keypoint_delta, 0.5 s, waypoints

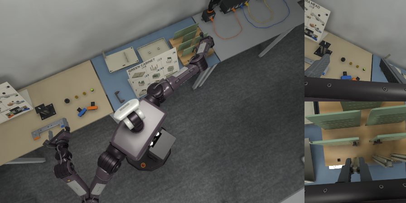R 398 1444 851, -14 95 28, 90 0 44, 15. L -532 1161 176, -44 42 80, 75 -33 58, 110. Base. Camera 2406, 2 96 27, 100 -2 0

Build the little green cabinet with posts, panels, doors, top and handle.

R482384501513501507486501494 L500500499500500500500500500 B500500500
